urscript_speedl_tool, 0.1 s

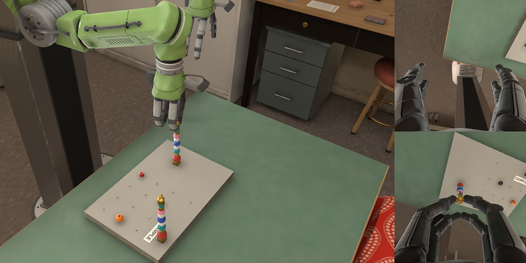R -45 571 728, 0 100 0, -23 0 -97, 10, tips 18 -14 146, 18 13 146, -18 7 144, -18 -6 144. L 28 503 1025, 0 100 0, -34 0 -94, 126, tips 18 74 147, 18 -74 147, -18 -74 147, -18 74 147. Base. Camera 726, 2 63 77, 100 -4 0

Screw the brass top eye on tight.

speedl(in_tool([0.003, -0.035, -0.002, 0.01, 0.00, 1.98]), a=5) # right
rq_move(255) # right
set_thumb([0.000, 0.000, 0.000]) # right
set_index([0.000, 0.000, 0.000]) # right
set_middle([0.000, 0.000, 0.000]) # right
set_ring([0.000, 0.000, 0.000]) # right
speedl(in_tool([0.000, 0.000, 0.000, 0.00, 0.00, 0.00]), a=5) # left
rq_move(0) # left
set_thumb([0.000, 0.000, 0.000]) # left
set_index([0.000, 0.000, 0.000]) # left
set_middle([0.000, 0.000, 0.000]) # left
set_ring([0.000, 0.000, 0.000]) # left
set_base([0.000, 0.000, 0.00])
